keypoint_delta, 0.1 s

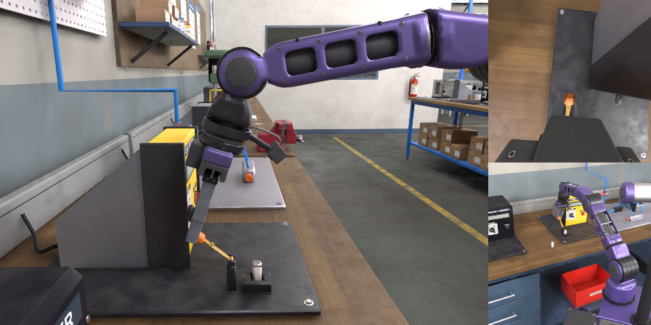R -77 232 515, -31 95 0, -1 0 100, 18. Camera 342, 0 24 97, 100 1 0

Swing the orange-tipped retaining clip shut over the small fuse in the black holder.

R506495500499500518499500483
